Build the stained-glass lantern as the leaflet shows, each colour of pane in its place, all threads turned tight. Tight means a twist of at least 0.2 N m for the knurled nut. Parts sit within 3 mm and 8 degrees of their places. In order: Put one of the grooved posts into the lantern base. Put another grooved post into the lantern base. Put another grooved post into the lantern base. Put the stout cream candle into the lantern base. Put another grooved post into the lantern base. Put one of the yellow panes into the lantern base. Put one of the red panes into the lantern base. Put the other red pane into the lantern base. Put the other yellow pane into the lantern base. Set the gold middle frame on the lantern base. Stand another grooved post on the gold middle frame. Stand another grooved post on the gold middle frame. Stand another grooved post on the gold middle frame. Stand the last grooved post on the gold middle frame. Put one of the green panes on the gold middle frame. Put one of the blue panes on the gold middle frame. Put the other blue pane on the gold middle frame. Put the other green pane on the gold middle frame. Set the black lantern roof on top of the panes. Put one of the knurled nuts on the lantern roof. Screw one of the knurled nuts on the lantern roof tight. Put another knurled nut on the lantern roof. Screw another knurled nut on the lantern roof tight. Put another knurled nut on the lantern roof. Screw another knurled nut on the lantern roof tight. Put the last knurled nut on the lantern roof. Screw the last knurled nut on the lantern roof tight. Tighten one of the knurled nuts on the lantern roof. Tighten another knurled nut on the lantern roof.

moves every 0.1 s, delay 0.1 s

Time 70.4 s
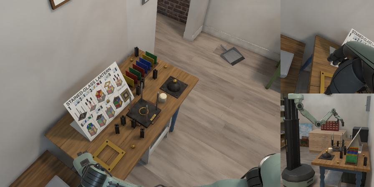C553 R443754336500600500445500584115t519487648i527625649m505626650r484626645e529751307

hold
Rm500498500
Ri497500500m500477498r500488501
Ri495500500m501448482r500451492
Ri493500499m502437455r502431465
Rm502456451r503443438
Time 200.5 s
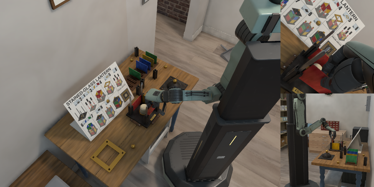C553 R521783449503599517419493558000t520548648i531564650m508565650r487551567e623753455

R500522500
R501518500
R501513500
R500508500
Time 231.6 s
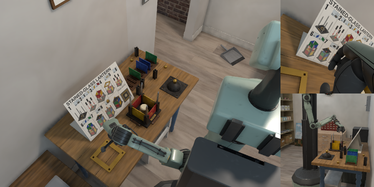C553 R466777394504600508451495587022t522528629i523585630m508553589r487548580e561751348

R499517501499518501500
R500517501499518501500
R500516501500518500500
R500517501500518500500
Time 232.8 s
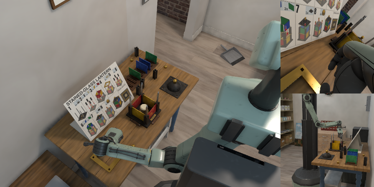C553 R465800395504600503534496594022t522528629i523585630m508553589r487548580e541745350

R499515501500516501500
R499511501499512500500
R500506501499508500500
R501503500
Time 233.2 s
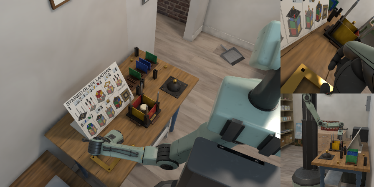C553 R465807396504600501555497584022t522528629i523585630m508553589r487548580e534741352

R501501499500501500500
hold
hold
R500503501
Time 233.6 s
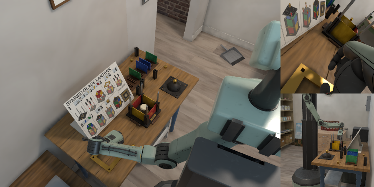C553 R465807396503600501558497581022t522528629i523585630m508553589r487548580e533741352

R500508501
R500514500
R500517500
R500517500
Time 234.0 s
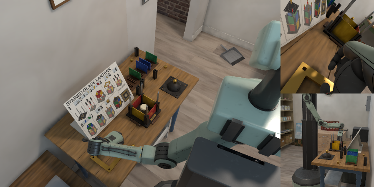C553 R465811396504600501558497582022t522528629i523585630m508553589r487548580e532740352

R499516500
R500512500
R500507500
R501505500
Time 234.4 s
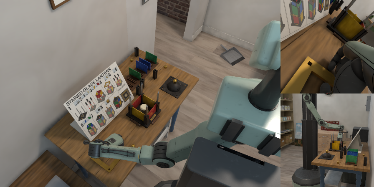C553 R465818396504600501558497582022t522528628i523585630m508553589r487548580e530739353

Rt501501501i500499501
Rt500504501i500496501
hold
Rt501504500i501495500
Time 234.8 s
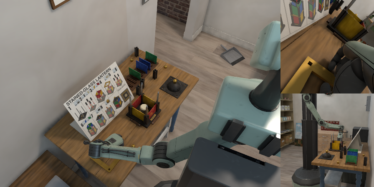C553 R465818396503600501558497582021t521528628i523584630m508553589r487548580e530739353

Rt501503500i501495500
hold
Rt500502501i500496501
Rt500503501i499501501
